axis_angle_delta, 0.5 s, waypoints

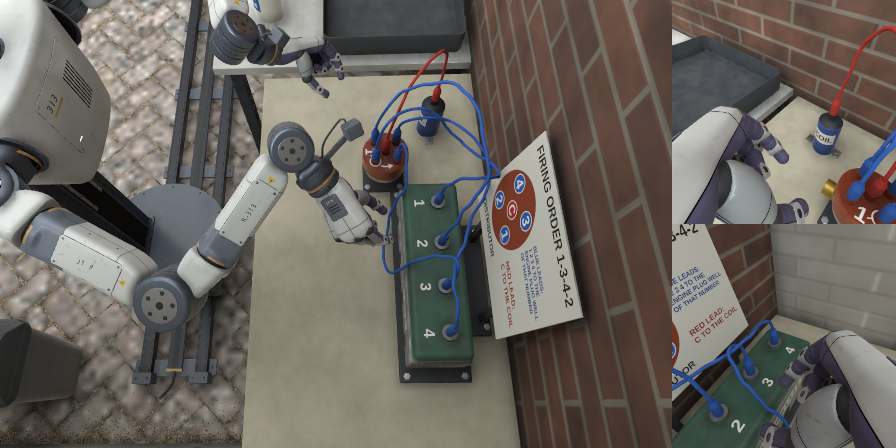R 726 -249 267, 62 13 -78, 21 -98 1, 23, tips 15 21 124, 15 73 125, 6 44 74, -10 40 66, -22 39 60. L 629 74 242, 51 -35 -79, -57 -82 0, 23, tips 15 -21 124, 15 -74 125, 7 -44 74, -10 -40 66, -21 -39 60. Base. Camera 666 -543 1031, -3 36 -93, 100 0 -3

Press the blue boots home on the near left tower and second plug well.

right position: -5.5 -0.6 2.1; rotation: 0.32 0.94 0.08 0.3; gripper: 2.8; thumb: 0.0 -0.3 0.0; index: 0.0 0.3 0.0; middle: 0.0 0.0 0.0; ring: 0.0 0.0 0.0; little: 0.1 0.0 -0.1
left position: -5.0 1.2 2.3; rotation: 0.40 0.91 0.01 0.3; gripper: 2.9; thumb: 0.0 0.4 0.0; index: 0.0 -0.3 0.0; middle: 0.0 0.0 0.0; ring: -0.1 0.0 0.0; little: 0.0 0.0 0.0
base: 0.0 0.0 0.0
